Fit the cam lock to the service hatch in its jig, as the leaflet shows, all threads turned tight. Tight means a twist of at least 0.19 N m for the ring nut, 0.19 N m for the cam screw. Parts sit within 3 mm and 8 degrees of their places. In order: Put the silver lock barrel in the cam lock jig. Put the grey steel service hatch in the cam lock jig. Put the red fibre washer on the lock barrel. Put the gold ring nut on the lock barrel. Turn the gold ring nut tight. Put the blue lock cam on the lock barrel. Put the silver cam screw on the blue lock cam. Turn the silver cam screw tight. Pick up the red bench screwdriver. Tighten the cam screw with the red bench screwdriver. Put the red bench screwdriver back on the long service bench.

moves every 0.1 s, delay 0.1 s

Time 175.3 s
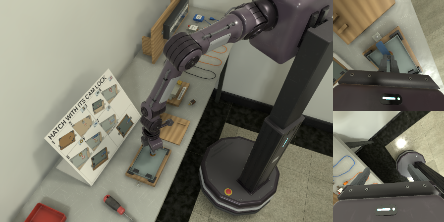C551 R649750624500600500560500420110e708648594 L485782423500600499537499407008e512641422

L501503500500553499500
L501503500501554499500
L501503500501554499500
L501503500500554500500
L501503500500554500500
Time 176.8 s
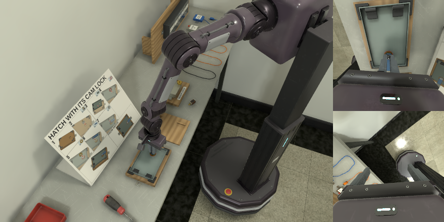C551 R649750624500600500560500420110e708648594 L485782423500600499416500554008e511641423

hold
hold
hold
L501500499
hold
hold
hold
hold
L501500499500500500522
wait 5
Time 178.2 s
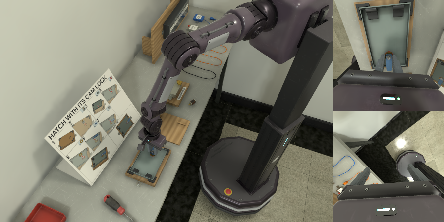C551 R649750623500600500560500420110e708648594 L485782422500600499416500554030e511640423

hold
hold
L501494500500501500500
L501484500500502500500
L501474500
L501465500
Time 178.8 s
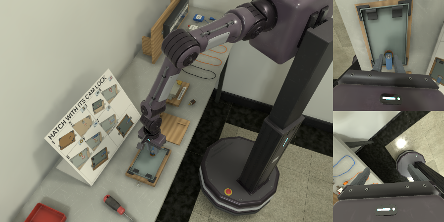C551 R649750623500600500560500420110e708648594 L485779423500600499416500555030e511638423

L501462499
L501466500
L502473500
L501480500
L500487499
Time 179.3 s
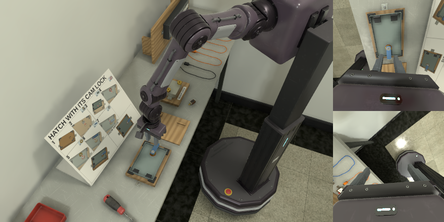C551 R649750623500600500560500420110e708648594 L485761423500600499417500555030e517622422

hold
L501498499
hold
hold
B499501500
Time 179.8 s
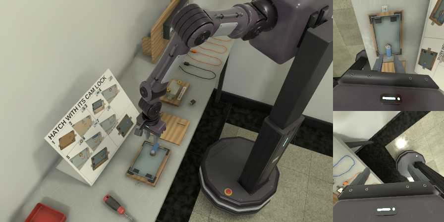C551 R649750623500600500560500420110e708648594 L485758423500600499417500555030e518619422

B495506498
L501500499 B489513495
B484521492
B478527491
B473534489
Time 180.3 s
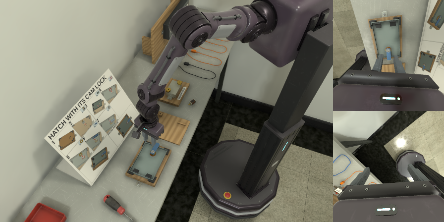C551 R650751613500600500558500419110e708648581 L481757416500600499418500557030e514619414

B469539487
B466544484
B463546483
B461549482
B459551482
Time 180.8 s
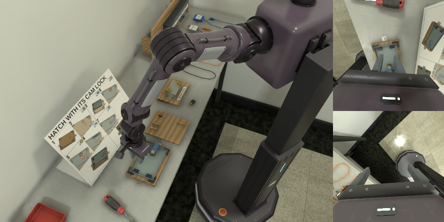C551 R648750584500600500554500416110e706648554 L470758396500600499421500561030e504619396

B458553482
B458553482
B460551482
B462549483
B464546484
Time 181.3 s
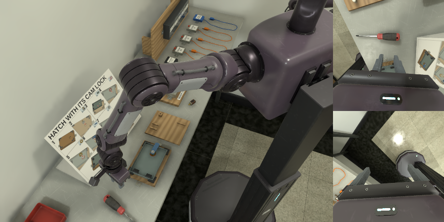C551 R644750546500600500547500412110e700648512 L453758371500600500425500567030e487619369

B467541485
B471536487
B475531489
B480525491
B485519493
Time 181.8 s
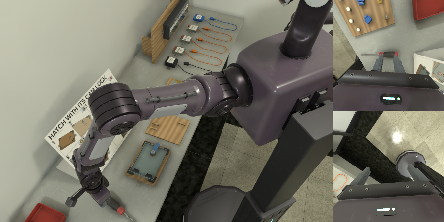C551 R640750519500600500543500410110e693648481 L440758355500600499429500570030e473619350

B491512496
hold
hold
hold
hold
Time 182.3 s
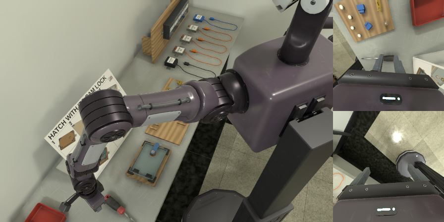C551 R639750515500600500542500409110e691648473 L438758352500600499430500571030e469619345

hold
hold
hold
hold
hold
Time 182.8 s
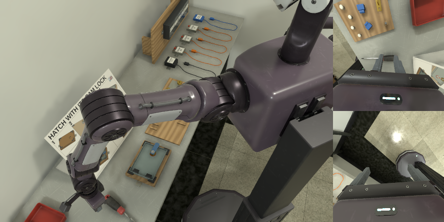C551 R639750514500600500542500409110e691648473 L437758351500600499430500571030e469619345

hold
L503501503502481499528
L504503506504462498500
L503505506504456498500
L503505507505456498500
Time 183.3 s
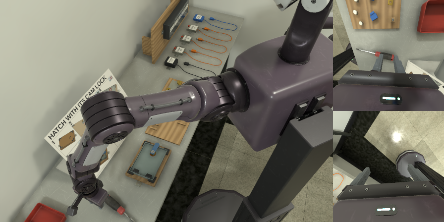C551 R639750514500600500542500409110e691648473 L438759354502600504406500533039e470621343

L503504508505456500500
L503504508505455501500e506506488
L502504508505455501500e507506487
L502504507505456502500e506505489
L501503505504456503500e505504491
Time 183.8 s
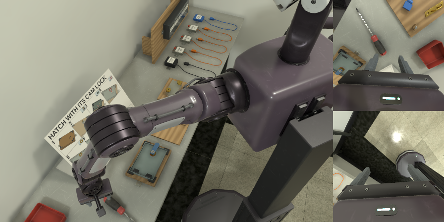C551 R639750514500600500542500409110e691648473 L439762358495599512410500457058e472623338

L501503505504456503500e504505492
L501504505504456504500e503507493
L501505505503456505500e502508494
L501505504501456505500e499511497
L502504503501455504500e497512499
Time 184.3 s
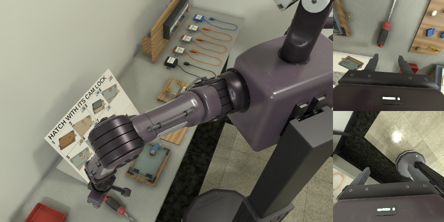C551 R639750514500600500542500409110e691648473 L439764361479597506473500404058e475627333

L502504503500456505500e494514502
L502505502499456505500e490518506
L503506502499456505500e488520509
L504506501498455504500
L504505501497455503500
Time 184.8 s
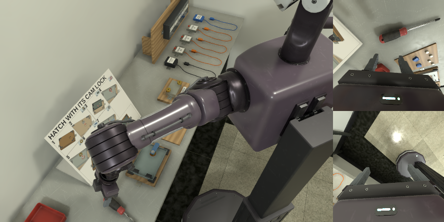C551 R639750514500600500542500409110e691648473 L440767363474595484554501416058e471635335

L504505501496455503500
L505506501495456503500
L506507501495456502500
L507507500495455501500
L507507500495455500500
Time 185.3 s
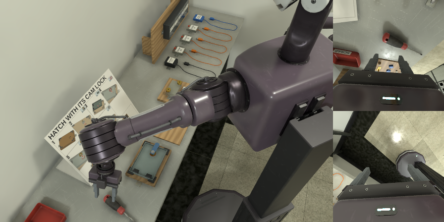C551 R639750515500600500542500409110e691648473 L443771364494592461599500486058e462647347

L507507501495455499500
L507507502496456498500
L507507502496456498500
L506508502496459498500
L504510501498473498500
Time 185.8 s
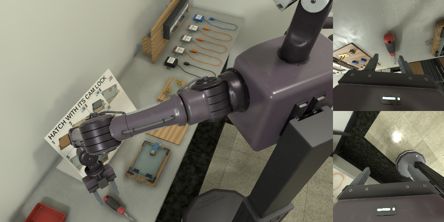C551 R639750514500600500542500409110e691648473 L446775365532588464575500566058e458656358

L502511500500488499500
L501507500500496500500
L501502499
hold
hold
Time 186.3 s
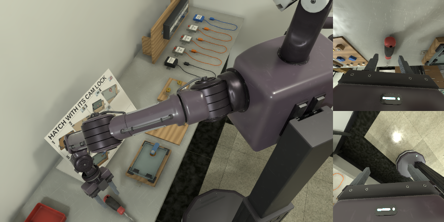C551 R639750514500600500542500409110e691648473 L446779365539587469562500579058e458660362

hold
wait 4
L502508500500499500500e499503509
L502517501
L501518501
L501516499500499500500
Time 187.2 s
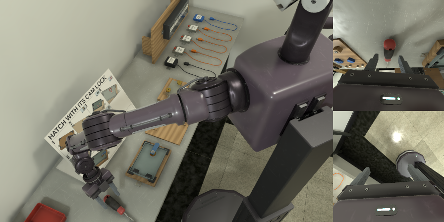C551 R639750514500600500542500409110e691648473 L447783366540587470561500579058e457662365

L501512499
L501508499
L501504499
hold
L501500500
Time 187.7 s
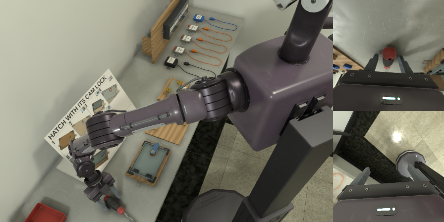C551 R639750514500600500542500409110e691648473 L447789366540587470560500580058e458667368

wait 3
L501499499500500500460
L501499499500500500460
L501500499500500500460
hold
hold
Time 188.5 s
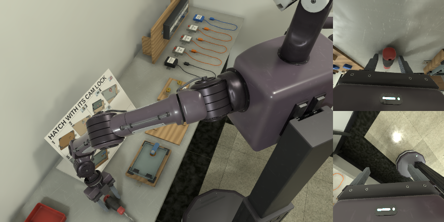C551 R639750514500600500542500409110e691648473 L447790366540587470560500580058e458667369

L501499500500500500460
L501499500500500500466
hold
L501492499
L501481499
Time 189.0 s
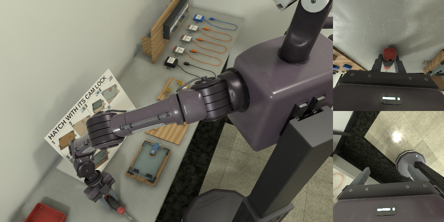C551 R639750514500600500542500409110e691648473 L447790366540586470560500580033e458667369

L502466501505501501500
L505450504512503503500
L508443510517504504500
L510447523520505505500
L512455535520506506500
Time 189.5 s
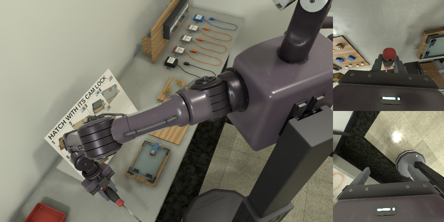C551 R639750514500600500542500409110e691648473 L448766370534593486565488575033e464644343

L513464540520507507500e524480466
L514471540520506507500
L515474538520506508500
L517476535519506509500
L518476533519506510500
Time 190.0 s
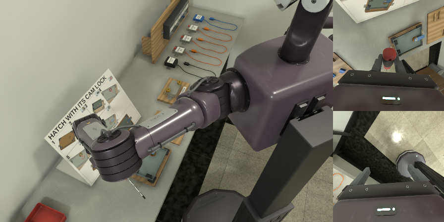C551 R639750515500600500542500409110e691648473 L456748391519596519577473559033e478635327

L519477531519506511500
L520478530518506512500
L521480529518506512500e525499483
L522482528518505513500e525502484
L523484526517505514500e522502487
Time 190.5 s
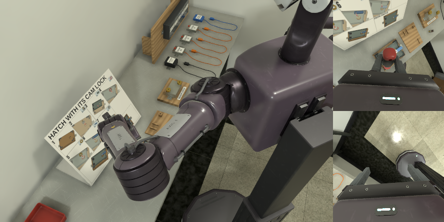C551 R639750514500600500542500409110e691648473 L467736409502586550588475540033e492633317

L525486525516504514500e518504489
L525489524516504515500e510505494
L525493523516504515500e493503503
L523500518514503514500e474504513
L518509509511501512500e462510521
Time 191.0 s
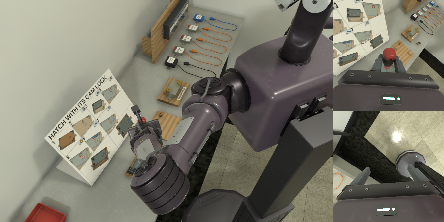C551 R640750514500600500542500409110e691648473 L480731423485565575596491527033e492635316

L512516501508500509500e452515532
L507516497505500506500e452514538
L503513496502500503500e463511535
L501507498
hold
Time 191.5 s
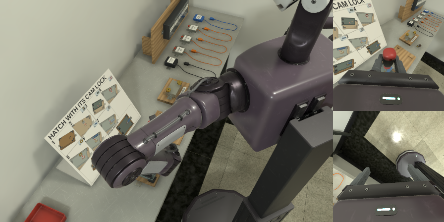C551 R639750515500600500542500409110e691648473 L485738424479555581597500525033e472641332

hold
L501499499
hold
hold
hold
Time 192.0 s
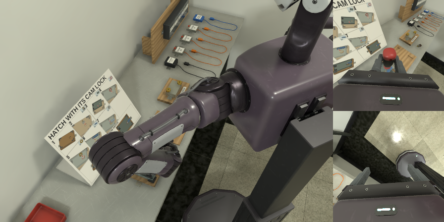C551 R639750514500600500542500409110e691648473 L486738424478555581597500526033e472641332

hold
hold
L500501498501500500500
L499503499502500499500e493502507
Le494502507
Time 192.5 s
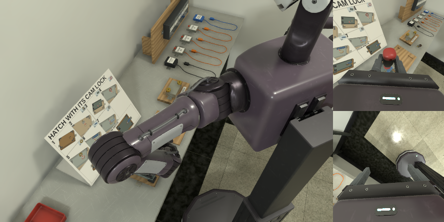C551 R639750514500600500542500409110e691648473 L485739424478554581597500526033e472641333

L499501499
hold
hold
hold
hold
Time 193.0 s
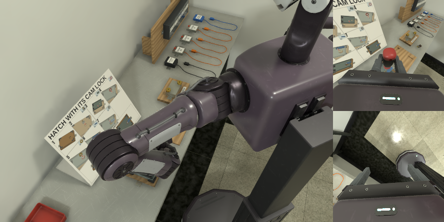C551 R639750514500600500542500409110e691648473 L485740424479554582597499526033e470642335

hold
L500500498
hold
hold
L500499499
hold
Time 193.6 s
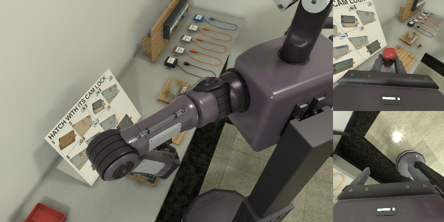C551 R639750515500600500542500409110e691648473 L485740424479554582597499526033e470642335

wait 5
L501500499
L501500500e495502507
L501501500
L501503499
L500503499e495504508
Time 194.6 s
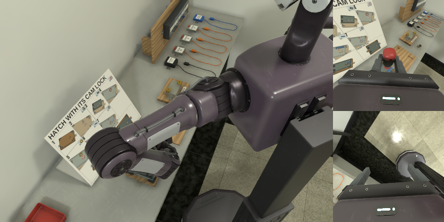C551 R639750515500600500542500409110e691648473 L485740424479554582597499526033e469642336

L500502499e494503509
L501502499e496502505
hold
hold
hold
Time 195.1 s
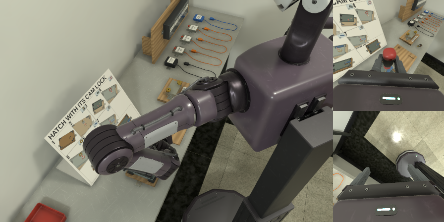C551 R639750514500600500542500409110e691648473 L485741424479554581597499526033e467644339

L501502499501508500500e503493496
L501503499501516500500e504484495
L501503498500519500500
L502503499500519500500
L502503499499519501500
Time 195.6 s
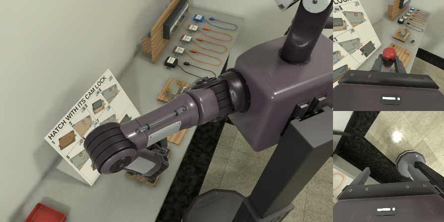C551 R639750514500600500542500409110e691648473 L485741424500553585600499500033e470637336

L502503498499518501500
L501503498499514500500
L501503498500509500500
L500500499500500500500
L500500499500497500500
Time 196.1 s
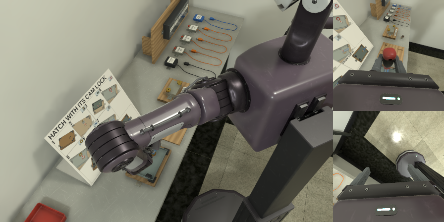C551 R639750515500600500542500409110e691648473 L486741424516553583598499482033e471635335

hold
hold
hold
L501501499500505500500
L501502499500510500500
L501502499500512500500
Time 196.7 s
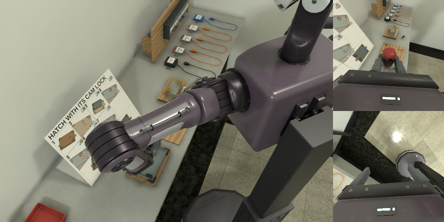C551 R639750514500600500542500409110e691648473 L486741424518553583598499480033e471634335

L501502499500512500500
L501502499500511501500
L501502499500509501500
L501502499500506501500
L501502499500505501500
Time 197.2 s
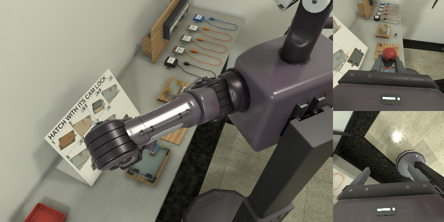C551 R639750515500600500542500409110e691648473 L486741424533553578593498463033e470634336

hold
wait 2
L500502499
hold
hold
L500502499500507500500
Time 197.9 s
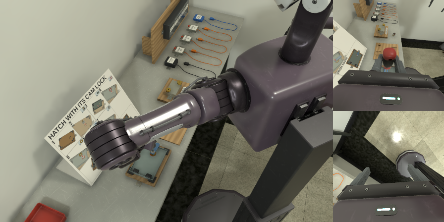C551 R639750514500600500542500409110e691648473 L486741424535553577591499459033e470634336

L500502499500513500500
L501502499500516500500
L501502499501515501500
L501502498501513501500
L501502499501511501500
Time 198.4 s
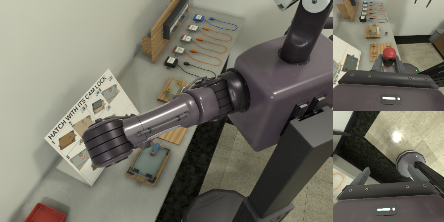C551 R639750515500600500542500409110e691648473 L486741424551553568581498441033e468636338

L501502499500508501500
L501502499500506501500
hold
L501502499501503501500
hold
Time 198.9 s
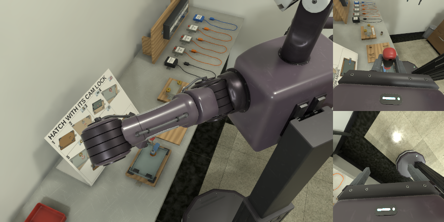C551 R639750514500600500542500409110e691648473 L486741424557553563575498434033e467637340

hold
hold
L500502499500500501500
L500501499500498501500
L499500499500498501500
L499500499500498500500
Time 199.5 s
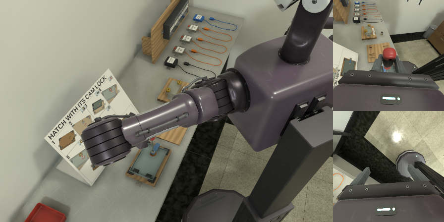C551 R639750515500600500542500409110e691648473 L486741424556553564576498435033e467637340

L500499499500498500500
L501498499500498501500
L501497499500498501500
L501496499500498500500
L501494499
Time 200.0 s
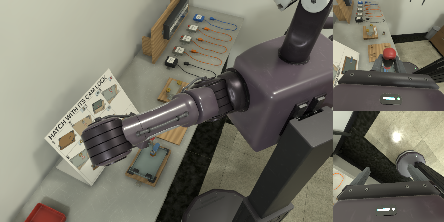C551 R639750514500600500542500409110e691648473 L486741424553554565578499437033e468636339

L501492499
hold
hold
L501499499501500500500
hold
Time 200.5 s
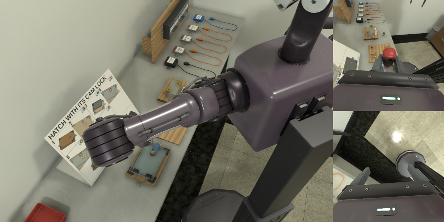C551 R639750515500600500542500409110e691648473 L486738424553553566578499438033e469634338

hold
hold
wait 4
L501487499499499501500
L502475497498497502500
L505478491492490505500
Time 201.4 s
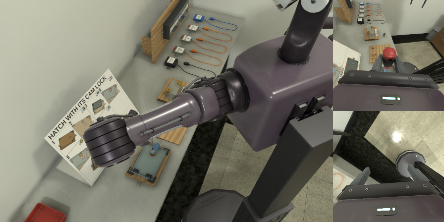C551 R639750515500600500542500409110e691648473 L486735424552554566579499439033e470632337

L508486487486483509500e530471480
L506496485483480510500e528476483
L502504485483479508500
L496508486483480506500
L492510486483482505500e505502495
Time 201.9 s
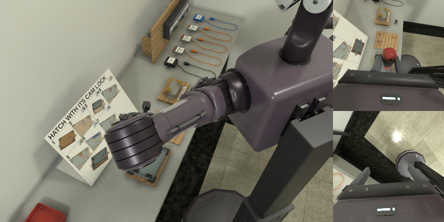C551 R640750514500600500542500409110e691648473 L488732416517580557596499473033e484618328

L491510487485485503500e508523482
L491508489489488501500e508531480
L492507489491490501500e501522491
L492507489491491501500e492510503
L490508489489489500500
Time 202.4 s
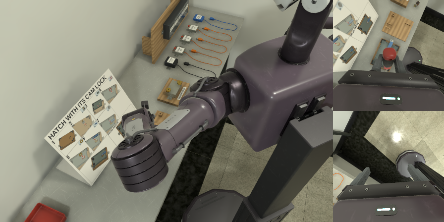C551 R639750514500600500542500409110e691648473 L484736411503591542600499495033e487627322

L483514484484484499500
L476519477481481498500
L472521471480480497500
L470522465480479496500
L469523461481479494500
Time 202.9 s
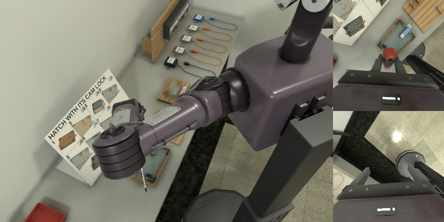C551 R639750515500600500542500409110e691648473 L470747397499600506595499532033e473634332

L469525457482479492500
L469527454482479490500
L471533455483480489500
L474542461486482490500
L477548467487483490500
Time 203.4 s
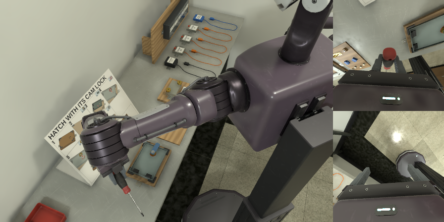C551 R639750514500600500542500409110e691648473 L454763376519596479577499564033e465641342

L482546475489485491500
L486542483492488492500
L491534490495492495500
L496522496
L499511498
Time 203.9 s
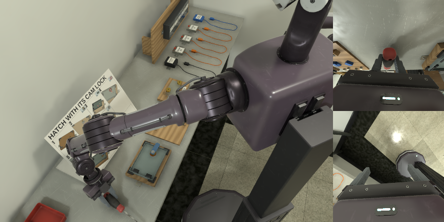C551 R639750515500600500542500409110e691648473 L446787366539587471560499580033e458665364

R502500499
hold
hold
hold
hold
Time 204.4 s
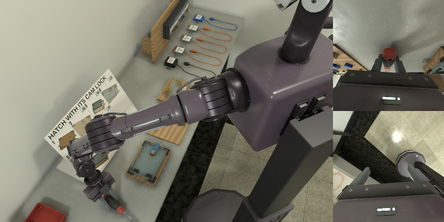C551 R639750514500600500542500409110e691648473 L446788366538588471560500580033e458666365

hold
L501499500
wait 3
L501500499499499500500
L502502499
L502504499
